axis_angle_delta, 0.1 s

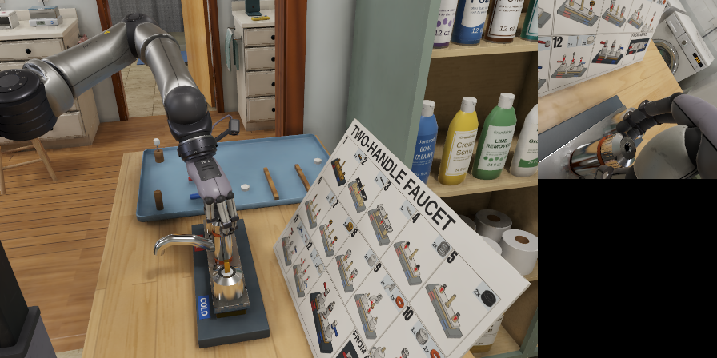R -109 -482 1005, 2 -1 -100, -96 -27 -2, 36, tips 13 15 104, 20 63 105, 5 64 105, -8 34 55. Base. Camera -715 -450 1438, 85 -16 -50, -19 -98 -1

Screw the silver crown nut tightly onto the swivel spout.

position: -0.2 0.1 0.1; rotation: 0.04 0.15 0.99 8.6; gripper: 3.5; thumb: 0.0 0.0 0.0; index: 0.0 -0.1 0.0; middle: 0.0 0.1 0.0; ring: 0.0 0.0 0.1
base: 0.0 0.0 0.0
